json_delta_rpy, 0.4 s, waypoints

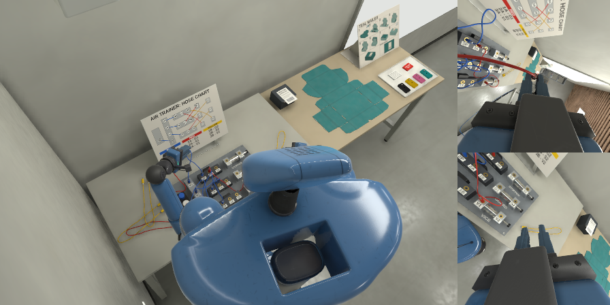R 434 -279 255, 60 29 -74, 79 -37 50, 22. L 512 174 376, 61 -66 -43, 36 -25 90, 12. Base. Camera -262 286 1586, 49 -20 -85, -32 -95 4

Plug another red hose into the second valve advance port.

{"right": {"position": {"x": -0.3, "y": -0.1, "z": 0.2}, "rotation": {"roll": 0.0, "pitch": -0.1, "yaw": 0.0}}, "left": {"position": {"x": -38.9, "y": -106.8, "z": -119.3}, "rotation": {"roll": 22.0, "pitch": 10.0, "yaw": -2.4}, "grip": 0.00}, "base": {"forward": -0.1, "left": 0.0, "turn_left": 0.0}}
